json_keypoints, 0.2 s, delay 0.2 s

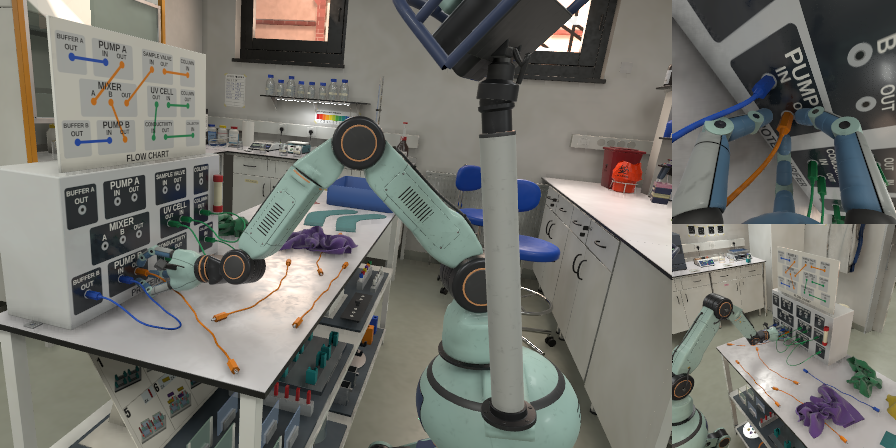R 669 152 60, 97 1 -24, 14 -82 55, 30, tips 0 -23 146, 20 11 146, -19 11 146. Base. Camera 10 928 455, 27 -93 -25, -95 -29 8
{"arm": {"points": [552.8, 151.1, 88.9, 665.8, 172.8, 46.7, 673.0, 132.0, 74.1], "thumb": [0.0, -23.4, 146.3], "index": [19.7, 11.3, 145.9], "middle": [-19.2, 11.5, 145.9]}, "base": [0.0, 0.0, 0.000]}

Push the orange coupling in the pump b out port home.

{"arm": {"points": [546.2, 150.7, 101.2, 659.3, 175.0, 58.8, 667.0, 129.2, 89.5], "thumb": [0.0, -28.1, 147.7], "index": [21.1, 12.5, 146.3], "middle": [-21.2, 12.5, 146.9]}}
